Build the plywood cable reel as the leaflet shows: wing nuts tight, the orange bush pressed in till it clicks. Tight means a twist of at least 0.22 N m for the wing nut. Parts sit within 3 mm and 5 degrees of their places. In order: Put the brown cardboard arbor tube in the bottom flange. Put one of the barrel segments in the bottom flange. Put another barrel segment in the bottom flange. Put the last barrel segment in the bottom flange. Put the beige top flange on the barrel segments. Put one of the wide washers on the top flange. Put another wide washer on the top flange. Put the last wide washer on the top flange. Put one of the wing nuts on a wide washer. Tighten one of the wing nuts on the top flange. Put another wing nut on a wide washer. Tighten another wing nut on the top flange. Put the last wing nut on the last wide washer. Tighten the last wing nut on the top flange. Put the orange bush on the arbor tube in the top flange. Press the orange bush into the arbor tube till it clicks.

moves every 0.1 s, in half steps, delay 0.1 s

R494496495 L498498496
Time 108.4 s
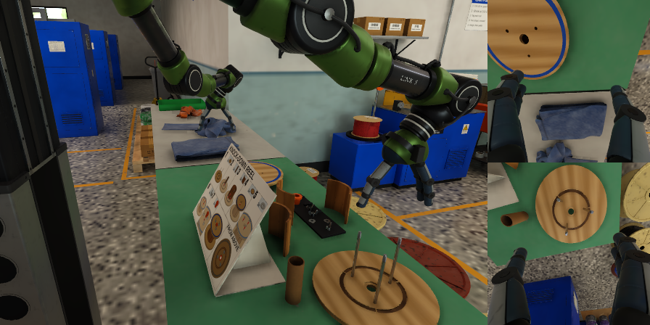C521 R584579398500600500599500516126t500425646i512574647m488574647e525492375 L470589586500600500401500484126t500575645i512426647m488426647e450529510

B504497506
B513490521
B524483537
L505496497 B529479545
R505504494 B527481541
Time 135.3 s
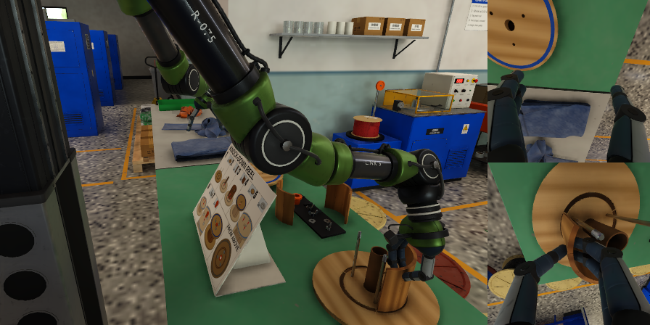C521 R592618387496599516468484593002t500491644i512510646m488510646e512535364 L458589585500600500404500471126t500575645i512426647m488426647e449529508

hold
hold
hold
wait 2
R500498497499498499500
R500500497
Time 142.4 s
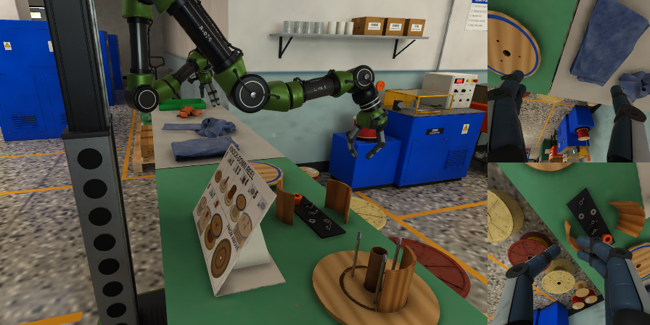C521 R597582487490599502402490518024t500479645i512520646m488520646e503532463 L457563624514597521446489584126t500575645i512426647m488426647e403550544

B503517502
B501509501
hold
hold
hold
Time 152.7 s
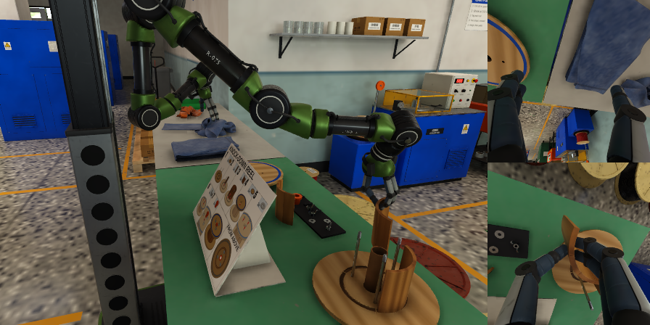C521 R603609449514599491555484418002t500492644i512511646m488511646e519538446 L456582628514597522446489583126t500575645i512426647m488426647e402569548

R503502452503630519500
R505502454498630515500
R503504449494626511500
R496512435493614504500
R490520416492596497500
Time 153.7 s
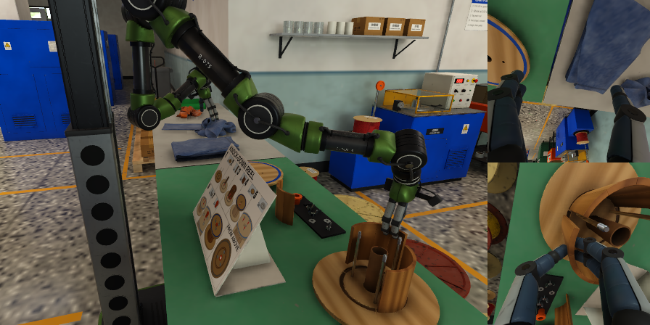C521 R601615422489599490433485428002t500492644i512511646m488511646e512542436 L456582628514597522446489583126t500575645i512426647m488426647e402569548

R496500495
hold
hold
hold
hold
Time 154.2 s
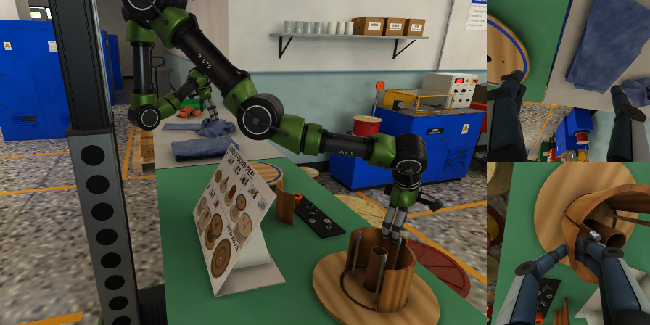C521 R600616420489599490433485428002t500492644i512511646m488511646e512542435 L456582628514597522446489583126t500575645i512426647m488426647e402569548

hold
hold
R497496503t500526485i500474486m500473485
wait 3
R494498502
R493500504499502498500
R494504502
R495506504
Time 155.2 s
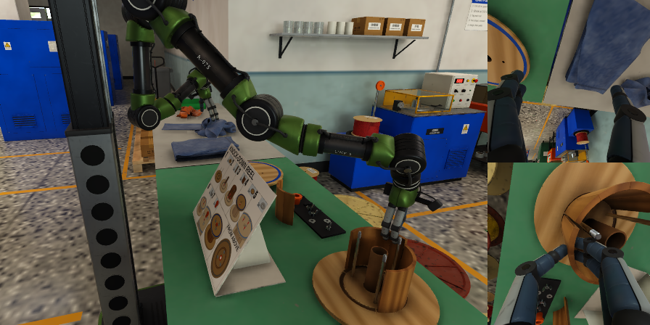C521 R600617420489599489432485428002t500492644i512511646m488511646e512543435 L456582628514597522446489583126t500575645i512426647m488426647e402569548

R497508503
R497510503
R497510500
R497508500
R497504500
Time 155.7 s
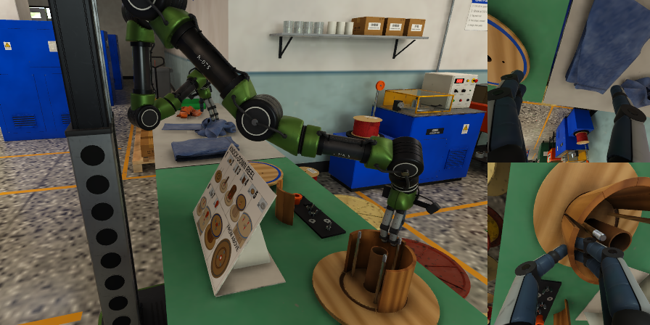C521 R600619421489599489432485428002t500492644i512511646m488511646e511543435 L456582628514597522446489583126t500575645i512426647m488426647e402569548

hold
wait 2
Rt500514494i500486494m500485494
R497498500t500500499i500499500m500499500
Rt500499500i500501500m500501500
Rt500498500i500503500m500503500
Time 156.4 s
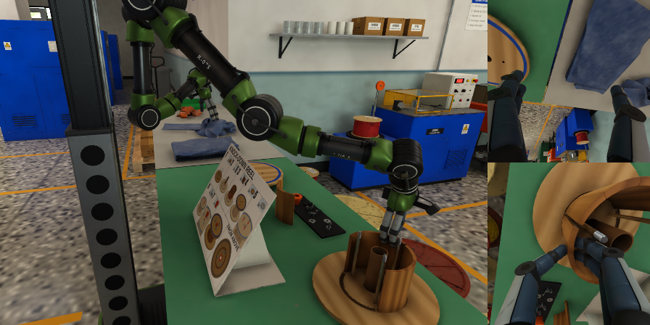C521 R600620420490599489432485428005t500490645i512512646m488512647e512543435 L456582628514597522446489583126t500575645i512426647m488426647e402569548

Rt500497500i500504500m500504500
Rt500491500i500508500m500507500
Rt500491500
Ri500504500
Rt500497501
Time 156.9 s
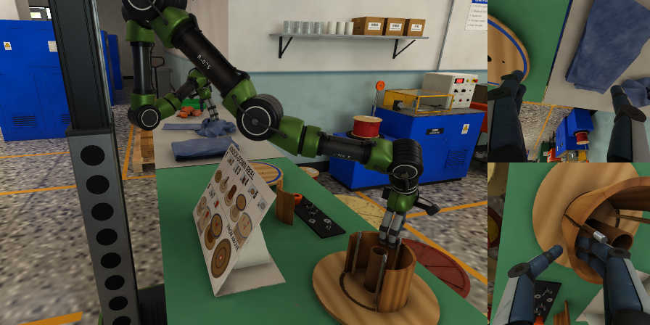C521 R600620420489599489432485428021t500481645i512519646m488519647e512543435 L456582628514597522446489583126t500575645i512426647m488426647e402569548

hold
R497486503
R497464503
R498434501
R497404500
R497392500
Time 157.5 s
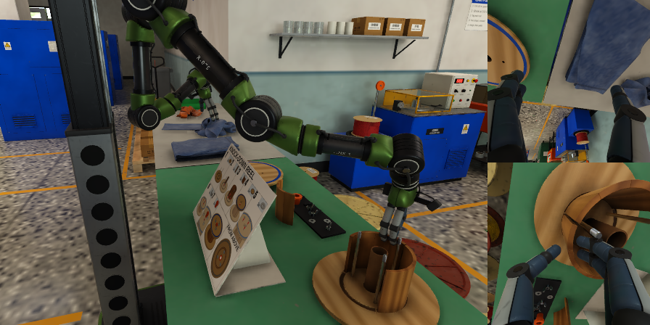C521 R600615420490599489432485428024t500479646i512520646m488520647e511544435 L456582628514597522446489583126t500575645i512426647m488426647e402569548

R496398501
R496424501
R496454501
hold
hold
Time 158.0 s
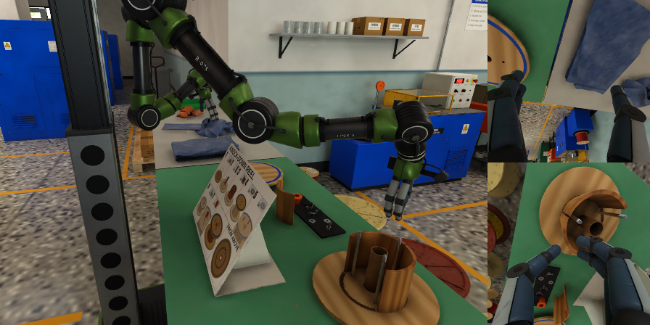C521 R600598420490599489432485428024t500479646i512520646m488520647e510545436 L456582628514597522446489583126t500575645i512426647m488426647e402569548

hold
hold
hold
R498490501e503490500 L497490500e501492502
R498474501e503474500 L497476500e501476502
R498454501e503458500 L498456501e503460503
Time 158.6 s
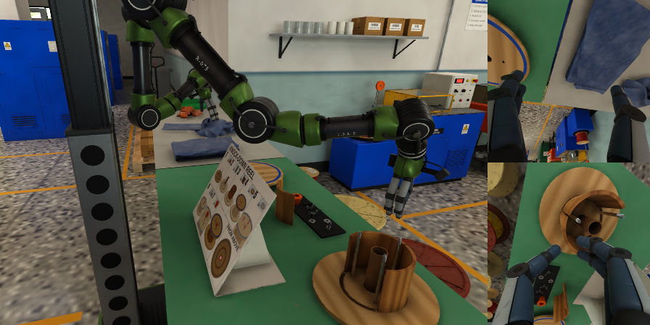C521 R600597420489599489432485428024t500479646i512520646m488520647e510544436 L456581628514597522446489583126t500575645i512426647m488426647e402569548

R497438500e503446500 L498440501e505450506
R497432500e503442500 L496434501e505446506
R497434500e503442500 L496436501e504446505
R497438500e503444500 L496440501e503446503
R497444503e503444500 L498446501e501446502
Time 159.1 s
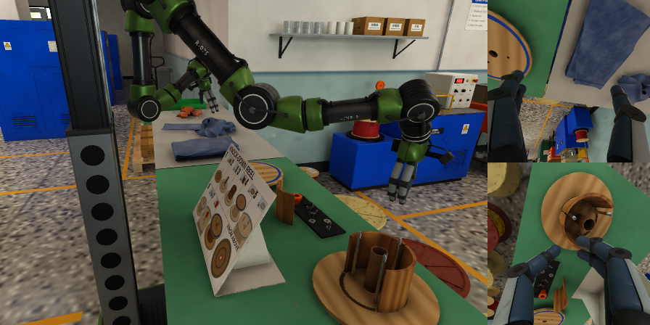C521 R600586420490599489432485428024t500479646i512520646m488520647e510535436 L456570628514597522446489583126t500575645i512426647m488426647e402559549

R497444503e501444502 L498446501e501446502
R497450503e501444502 L497452500e499444498
R497464500e500450500 L497466500e496450495
hold
hold
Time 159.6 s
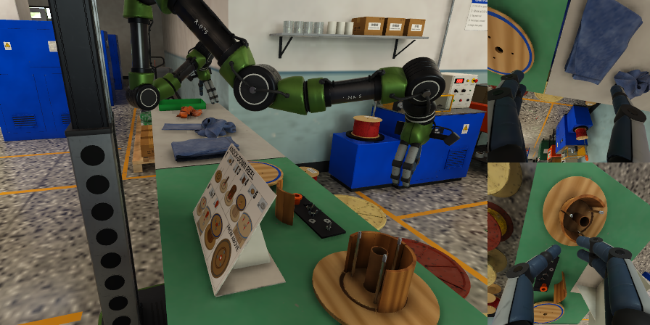C521 R600576421489599489432485428024t500479646i512520646m488520647e510524436 L456560628514597522446489583126t500575645i512426647m488426647e402548549

hold
hold
R482504519t500499500i500501500m500501500
R462512539502500499500
R433526569502502499500
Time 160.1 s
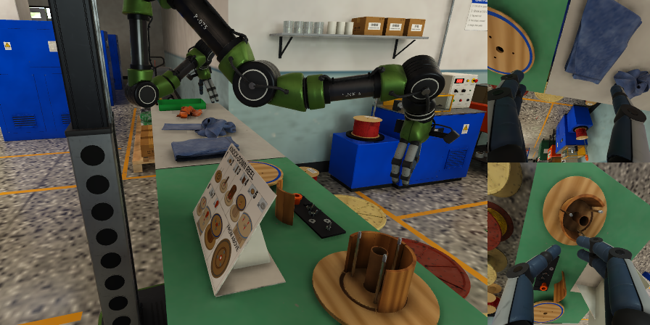C521 R599576422490599489432485428024t500479646i512520646m488520647e509523436 L456560628514597522446489583126t500575645i512426647m488426647e402546548

R410536592502504496500t500499500
R395544611502506496500
R386548618505506496500
R384550623505506496500
R383552621505506496500
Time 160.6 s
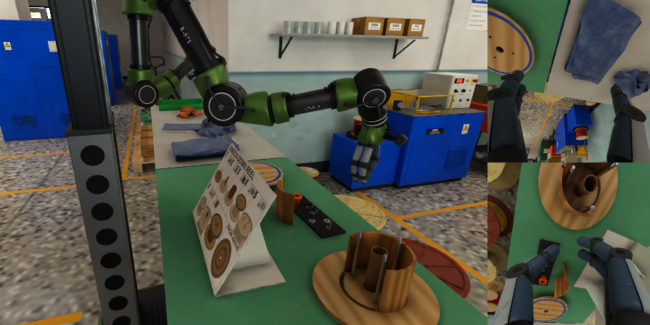C521 R581584441492599491429488430026t500478646i512521647m488521647e490537445 L456560628514597522446489583126t500575645i512426647m488426647e402546548

R384552623505506496500
R383552621505506496500
R383552621503506497500
R383552621505506496500
R384554620505506496500
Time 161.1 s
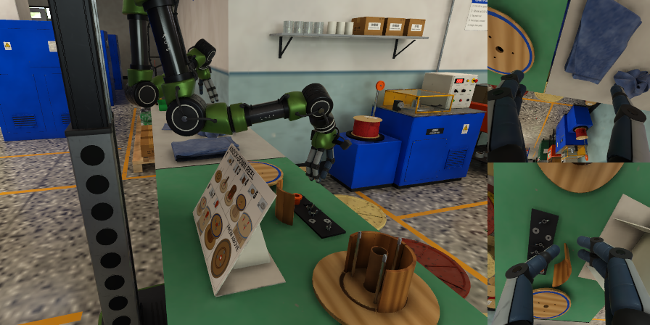C521 R558595466494600493426491433026t500478646i512521647m488521647e464546452 L456560628514597522446489583126t500575645i512426647m488426647e402547548

R387556614506506498500
R409558593
R432556568504502499500
R460544540
R479528518
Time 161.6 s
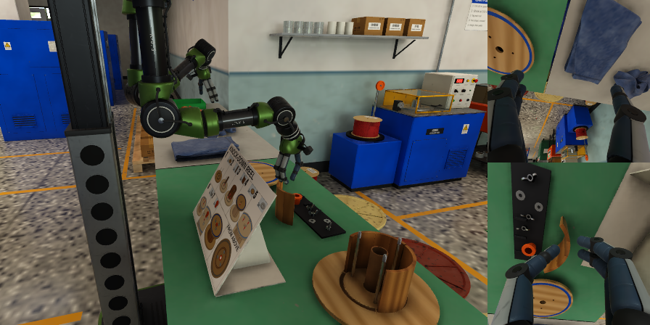C521 R539606486496600496424494435026t500478646i512521647m488521647e446547451 L456560628514597522446489583126t500575645i512426647m488426647e402547548

L499498498
hold
hold
R499500498
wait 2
R500522497500502500500
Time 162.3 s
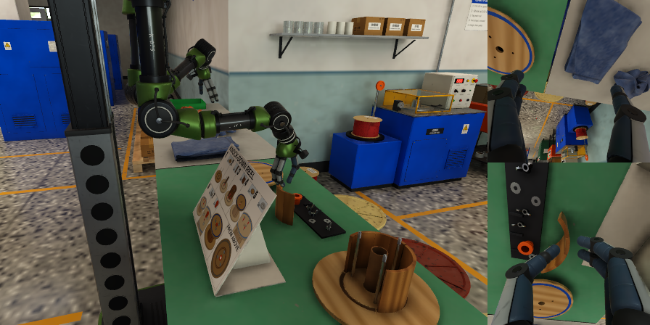C521 R537609488496600497424495435026t500478646i512521647m488521647e445547451 L456560628514597522446489583126t500575645i512426647m488426647e402547548

R500546497
R500564497
R499564498
R499550498
R499532498
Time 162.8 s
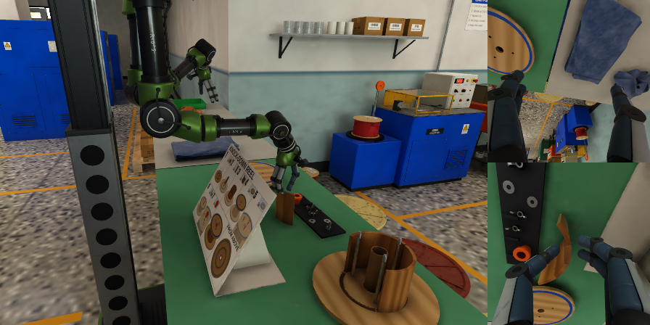C521 R538617487496600496423494436026t500478646i512521647m488521647e446547451 L456560628514597522446489583126t500575645i512426647m488426647e402547548

hold
hold
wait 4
R497500497
hold
hold
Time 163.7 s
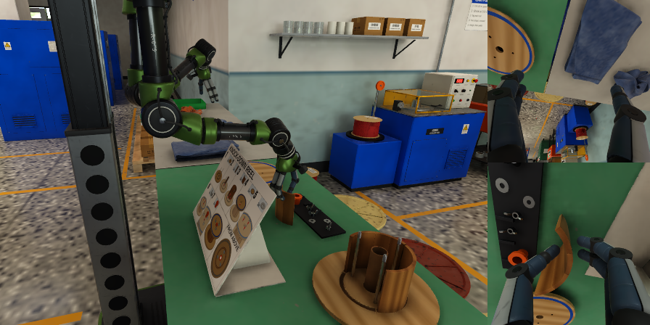C521 R538622487496600497423495436026t500478646i512521647m488521647e446547451 L456560628514597522446489583126t500575645i512426647m488426647e402547548

hold
R499500498t500505500i500496500m500495500
Rt500506500i500495500m500494500
Rt500506500
Rt500506500i500495500m500494500
Rt500506500i500495500m500494500
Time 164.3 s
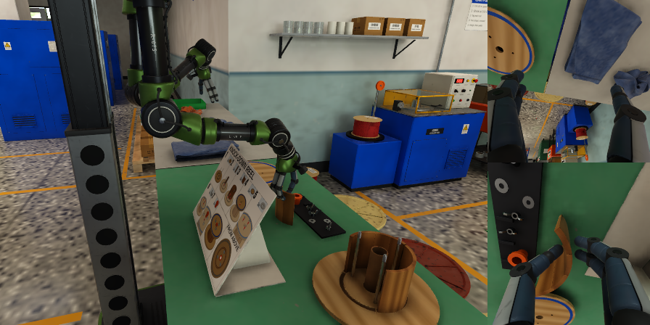C521 R538622487496600497423495436015t500484646i512516647m488516647e446547451 L456560628514597522446489583126t500575645i512426647m488426647e402547548

Rt500506500i500495500m500494500
Rt500506500i500495500m500494500
Rt500506500i500495500m500494500
Rt500500499i500495500m500499499
Rt500507497i500496498m500493497
Rt500519490i500487494m500484492
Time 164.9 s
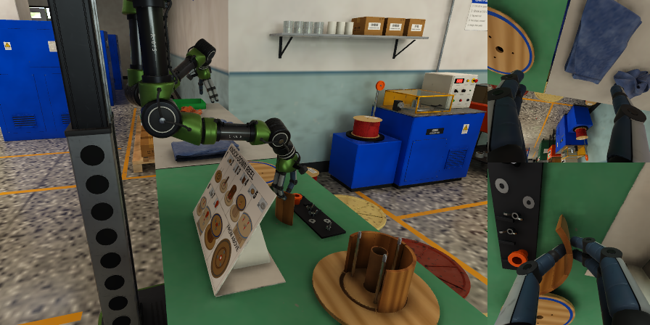C521 R538622487496600497423495436004t500489646i512510647m488510648e446547451 L456560628514597522446489583126t500575645i512426647m488426647e402547548

Rt500530481i500479488m500476487
R499496498t500532479i500476487m500473485
R499480498
R499462498
R499436498
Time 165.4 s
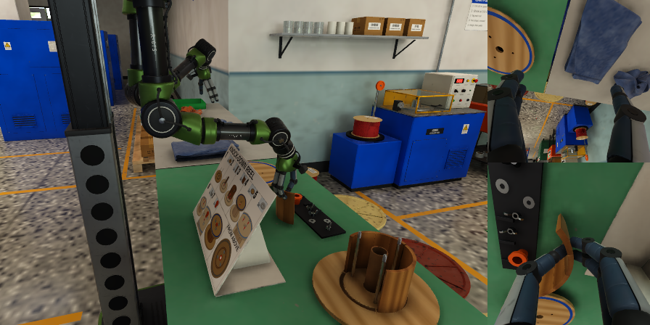C521 R538620487496600496423495436000t500492645i512509646m488509647e446547451 L456560628514597522446489583126t500575645i512426647m488426647e402547548

R497418500
R497416500
R497428500
R499452498
hold
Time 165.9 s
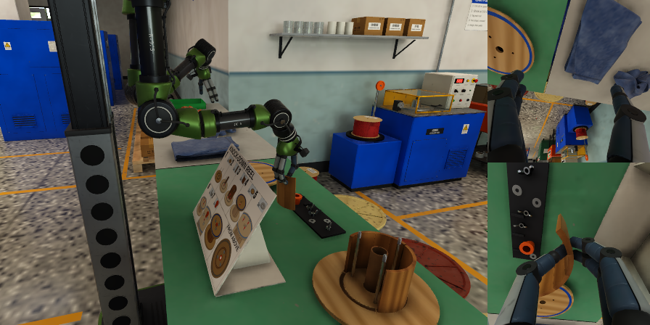C521 R538606487496600497423495436000t500492645i512509646m488509647e444547451 L456560628514597522446489583126t500575645i512426647m488426647e402547548

hold
hold
hold
R503500473
R508502445
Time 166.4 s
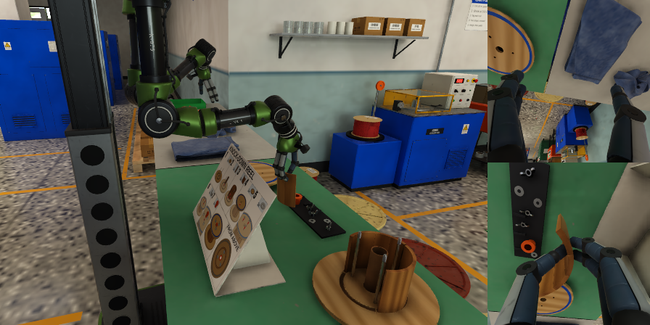C521 R538604487496600496423495436000t500492645i512509646m488509647e444547451 L456560628514597522446489583126t500575645i512426647m488426647e402547549

R518504402
R524506370
R529508345500498503500t500529481i500476487m500472485
R531510332
R534510327
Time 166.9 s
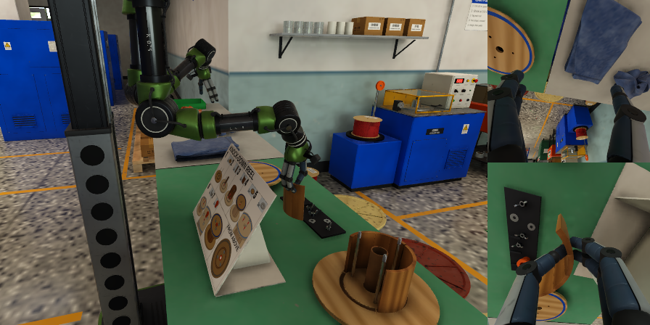C521 R542606465495600497424494436000t500492645i512509646m488509647e445547452 L456560628514597522446489583126t500575645i512426647m488426647e402547548

R535510324498498501500
R535508324498496501500
R532508324
R532508324498496501500
R533508322497498503500
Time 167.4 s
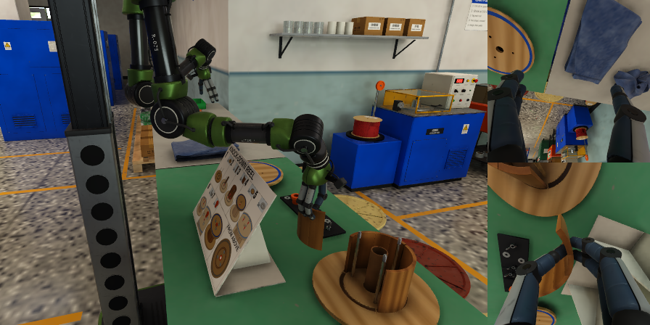C521 R550608426494600497425493434000t500492645i512509646m488509647e460546447 L456560628514597522446489583126t500575645i512426647m488426647e402547548

R535508324498498504500
R538510331
R555516359
R572524394498498501500
R582530442
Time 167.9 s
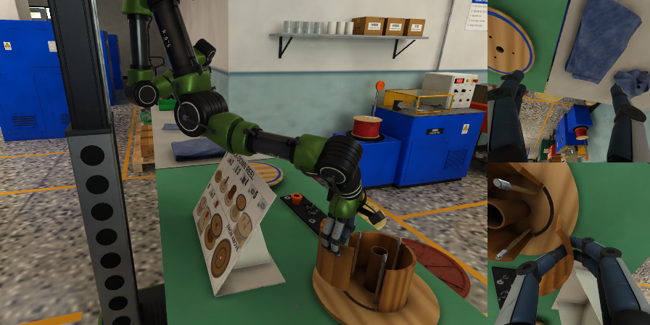C521 R559611397492600497426492433000t500492645i512509646m488509647e476541434 L456559628514597522446489583126t500575645i512426647m488426647e402547548

R582530481
R561522503
R536510508
R514502507
hold
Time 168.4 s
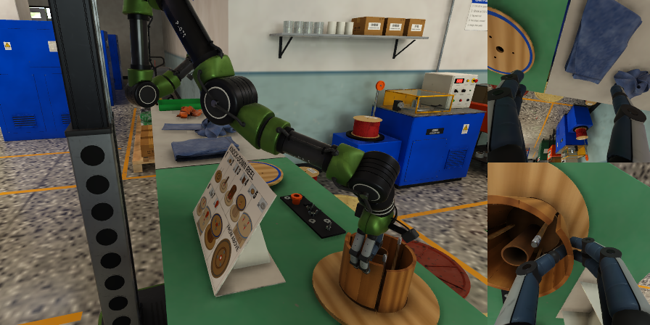C521 R572616392491600496426491433000t500492645i512509646m488509647e493531425 L456559628514597522446489583126t500575645i512426647m488426647e402547548

hold
hold
R498498501
hold
hold
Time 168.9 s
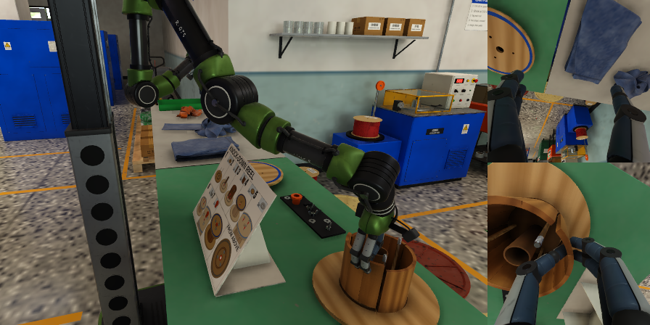C521 R572617392492600496426491433000t500492645i512509646m488509647e494531425 L456559628514597522446489583126t500575645i512426647m488426647e402547548

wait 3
R497496503
R497496503
Rt500529482i500475486m500472484
hold
hold
R497500503
R500504503500498500500
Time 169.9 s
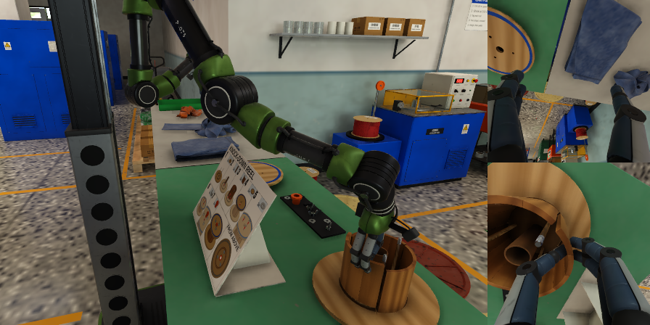C521 R572616393492600496426491433000t500492645i512509646m488509647e494531425 L456559628514597522446489583126t500575645i512426647m488426647e402547548

R501506504
R500508503
R497510503
R497510503
R498508501
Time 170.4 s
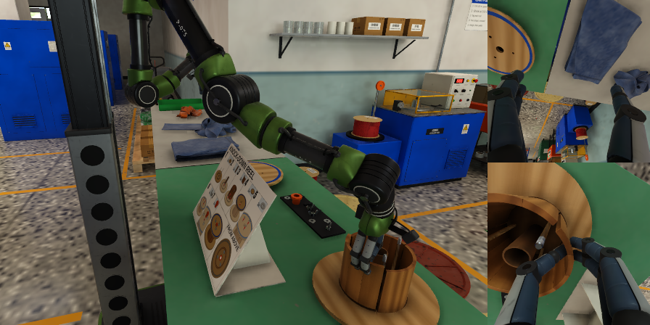C521 R573618393491600496427491432000t500492645i512509646m488509647e495530424 L456559628514597522446489583126t500575645i512426647m488426647e402547548

R498508501
hold
hold
hold
hold
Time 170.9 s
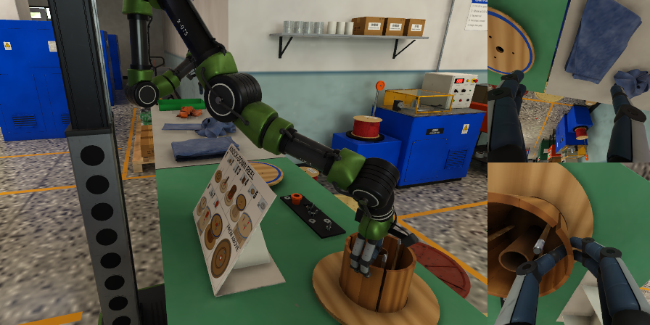C521 R573620393492600496427491432000t500492645i512509646m488509647e496529424 L456559628514597522446489583126t500575645i512426647m488426647e402547548

R497498500t500522488i500481490m500478489 L503508500497500500500t500496500i500504500m500504500
Rt500508497i500493497m500492497 L509520498493502498500t500488500i500512500m500512500
Rt500499500i500501500m500501500 L519534494487504498500t500488500i500512500m500512500
Rt500498500i500502500m500502500 L525546492482504497500t500489500i500511500m500511500
Rt500497500i500503500m500503500 L535560488475506495500t500489500i500511500m500511500
Rt500496500i500504500m500504500 L541570486472506495500t500489500i500511500m500511500
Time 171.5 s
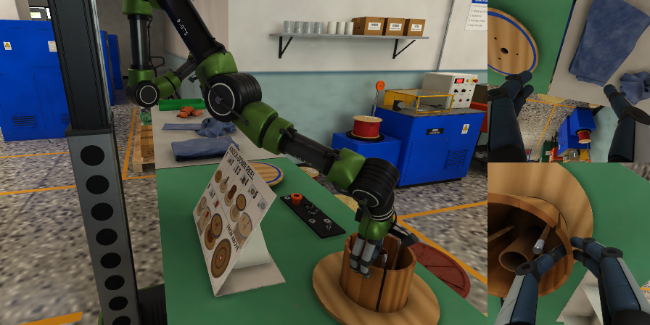C521 R573620393492600496427491432004t500490645i512511646m488511647e496529424 L459564627515598516447494585107t500563646i512439647m488439647e403547549

Rt500487500i500512500m500512499 L545578485469508495500t500489500i500511500m500511500
Rt500489500i500509500m500510499 L548582485468508494500t500489500i500511500m500511500
Ri500507500 L549584483467508492500t500489500i500511500m500511500
R497494503m500503500 L549584483467508492500t500489500i500511500m500511500
R497472503 L549584481467508492500t500489500i500512500m500512500
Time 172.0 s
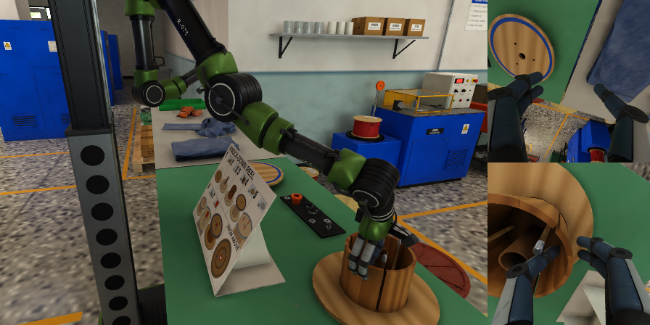C521 R573620393492600496427491432026t500478645i512521646m488521646e496529424 L469580624519598494452514586074t500546646i512455647m488455647e407547554

R495446507501496502500 L551584482467508492500t500489500i500512500m500512500
R488418529507476502500 L551586482467508492500t500496499i500503499m500503499
R477406562513450502500 L549586483468508491500t500483496i500512497m500512497
R468420597520420504500 L549586483468508491500t500497499i500502499m500502499
R459448623524400503500 L548586482468508491500t500485497i500512498m500512498
